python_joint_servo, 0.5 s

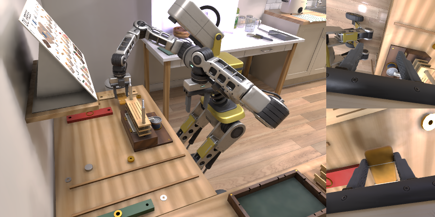R joints 116 37 -122 100 -72 72 -36, 458 -177 862, 1 0 -100, -100 0 -1, 52. L joints 140 77 -98 134 -52 111 -26, 241 280 1023, 0 0 -100, 100 2 0, 67. Torso joints 301. Base. Camera 650 957 1539, -30 -77 -56, -94 35 2
right.servo_j([2.026, 0.647, -2.131, 1.739, -1.256, 1.254, -0.627])
right.gripper.move(0.052)
left.servo_j([2.440, 1.351, -1.703, 2.335, -0.909, 1.937, -0.456])
left.gripper.move(0.067)
torso.move(0.301)
base.move(0.000, 0.000, 0.000)

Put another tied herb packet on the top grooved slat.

right.servo_j([2.165, 0.638, -2.075, 1.838, -1.143, 1.344, -0.538])
right.gripper.move(0.048)
left.servo_j([2.442, 1.349, -1.701, 2.332, -0.906, 1.940, -0.455])
torso.move(0.300)
